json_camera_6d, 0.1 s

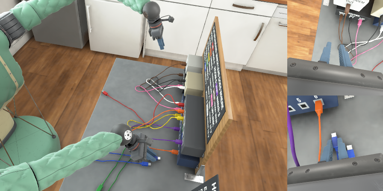R 42 272 971, 62 57 53, -8 72 -69, 14. L 104 -280 1230, 31 70 64, -16 71 -69, 22. Camera 902, 8 -69 -72
{"right": {"position": [0.042, 0.272, 0.971], "rotation": [0.780, -0.387, -0.492, -0.075, 0.722, -0.688], "gripper": 0.014}, "left": {"position": [0.104, -0.280, 1.230], "rotation": [0.937, -0.112, -0.331, -0.159, 0.706, -0.690], "gripper": 0.022}}

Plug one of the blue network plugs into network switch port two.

{"right": {"position": [0.040, 0.264, 0.963], "rotation": [0.780, -0.387, -0.491, -0.075, 0.723, -0.687], "gripper": 0.000}, "left": {"position": [0.104, -0.280, 1.231], "rotation": [0.936, -0.112, -0.332, -0.160, 0.706, -0.690], "gripper": 0.022}}
